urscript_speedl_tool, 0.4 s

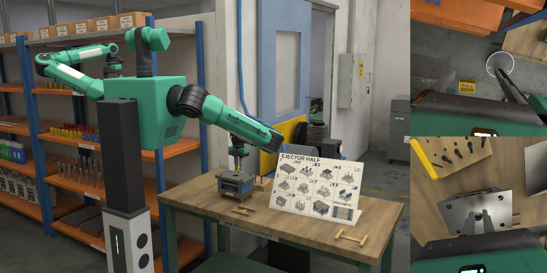R 167 601 1879, 0 100 -1, 76 -1 -65, 19. L -536 131 2058, 0 100 0, 82 0 -58, 110. Base. Camera 773, -1 22 98, 100 4 0

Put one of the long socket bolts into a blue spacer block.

speedl(in_tool([0.208, 0.055, 0.036, 0.01, 0.02, -0.04]), a=5) # right
rq_move(205) # right
speedl(in_tool([0.001, 0.000, 0.000, 0.00, 0.00, 0.00]), a=5) # left
rq_move(0) # left
set_base([0.000, 0.000, 0.000])
